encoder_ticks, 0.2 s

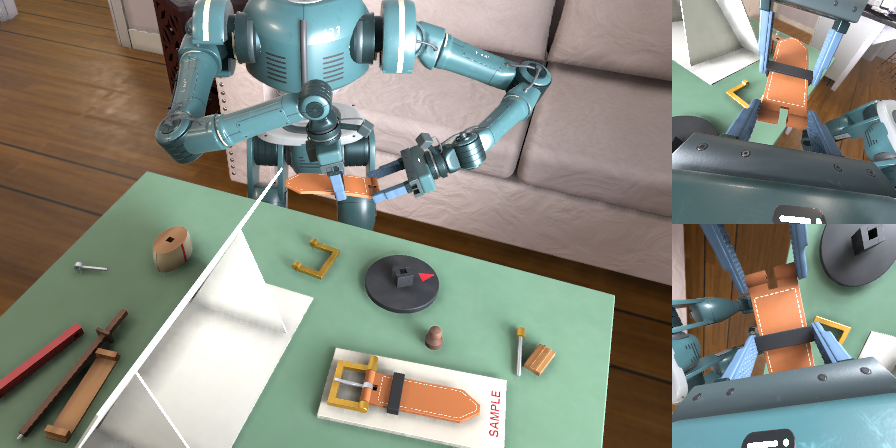R joints 75 6 -68 100 -100 100 -7, 376 79 145, -2 21 -98, 100 9 -1, 74. L joints 24 73 -37 120 -48 49 -72, 369 159 129, 9 -92 -39, -100 -9 0, 63. Torso joints 430. Base. Camera 1421 81 979, -74 -1 -67, -1 100 0
2901,2119,1276,3180,905,3183,1974,74,2323,2883,1630,3414,1506,2602,1229,63,430,0,0,2048

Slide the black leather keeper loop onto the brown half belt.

2921,2111,1257,3168,918,3173,1980,70,2324,2883,1630,3414,1506,2602,1230,61,429,0,0,2048
